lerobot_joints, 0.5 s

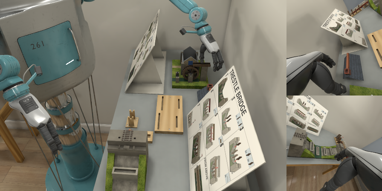R joints 34 39 -37 137 27 -104 53, 405 -188 238, 0 0 -100, 100 0 0, 96, tips 15 -12 123, 21 106 124, 4 106 125. L joints 65 85 -88 80 114 -27 -32, 443 559 150, 3 1 -100, -98 19 -3, 71, tips 15 -5 124, 21 -90 125, 4 -92 126. Torso joints 411. Base. Camera 955 -299 768, -58 51 -63, 69 73 -4
{"right_j1.pos": 34.0, "right_j2.pos": 39.0, "right_j3.pos": -36.8, "right_j4.pos": 136.6, "right_j5.pos": 26.7, "right_j6.pos": -104.2, "right_j7.pos": 53.2, "right_grip.pos": 100, "right_thumb_x.pos": 15.0, "right_thumb_y.pos": -12.0, "right_thumb_z.pos": 123.1, "right_index_x.pos": 21.2, "right_index_y.pos": 105.6, "right_index_z.pos": 124.3, "right_middle_x.pos": 4.0, "right_middle_y.pos": 106.3, "right_middle_z.pos": 125.3, "left_j1.pos": 65.2, "left_j2.pos": 84.6, "left_j3.pos": -88.5, "left_j4.pos": 79.6, "left_j5.pos": 113.5, "left_j6.pos": -27.4, "left_j7.pos": -32.4, "left_grip.pos": 74, "left_thumb_x.pos": 15.5, "left_thumb_y.pos": -5.3, "left_thumb_z.pos": 124.5, "left_index_x.pos": 20.6, "left_index_y.pos": -90.3, "left_index_z.pos": 125.4, "left_middle_x.pos": 4.4, "left_middle_y.pos": -92.3, "left_middle_z.pos": 125.5, "t1.pos": 411.5, "forward.pos": 0.0, "left.pos": 0.0, "turn_left.pos": 0.0}

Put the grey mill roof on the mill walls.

{"right_j1.pos": 34.0, "right_j2.pos": 39.0, "right_j3.pos": -36.7, "right_j4.pos": 136.6, "right_j5.pos": 26.7, "right_j6.pos": -104.1, "right_j7.pos": 53.2, "right_grip.pos": 100, "right_thumb_x.pos": 15.0, "right_thumb_y.pos": -12.0, "right_thumb_z.pos": 123.1, "right_index_x.pos": 21.2, "right_index_y.pos": 105.6, "right_index_z.pos": 124.3, "right_middle_x.pos": 4.0, "right_middle_y.pos": 106.3, "right_middle_z.pos": 125.3, "left_j1.pos": 67.4, "left_j2.pos": 82.3, "left_j3.pos": -91.3, "left_j4.pos": 86.1, "left_j5.pos": 72.6, "left_j6.pos": -25.2, "left_j7.pos": 21.3, "left_grip.pos": 32, "left_thumb_x.pos": 15.1, "left_thumb_y.pos": -25.8, "left_thumb_z.pos": 124.6, "left_index_x.pos": 20.8, "left_index_y.pos": -67.4, "left_index_z.pos": 125.5, "left_middle_x.pos": 4.5, "left_middle_y.pos": -68.9, "left_middle_z.pos": 125.6, "t1.pos": 411.5, "forward.pos": 0.0, "left.pos": 0.0, "turn_left.pos": 0.0}
